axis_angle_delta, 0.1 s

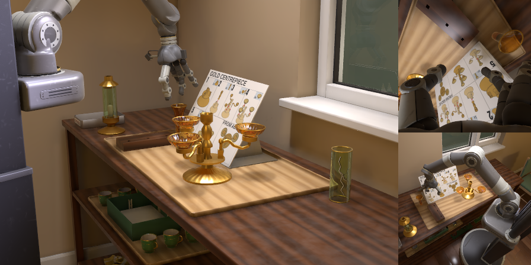R 686 121 989, 3 -11 -99, 94 33 0, 82, tips 0 -55 176, 30 123 159, 0 50 178, -30 119 162. Base. Camera -715 -1387 1374, 69 68 -26, 70 -71 -1

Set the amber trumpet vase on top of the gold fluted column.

position: 3.5 3.6 -1.4; rotation: -0.06 -0.05 1.00 6.3; gripper: 7.6; thumb: 0.0 0.1 -0.1; index: 0.0 0.1 -0.1; middle: 0.0 -0.2 -0.1; ring: 0.0 0.5 -0.5
base: 0.0 0.0 0.0
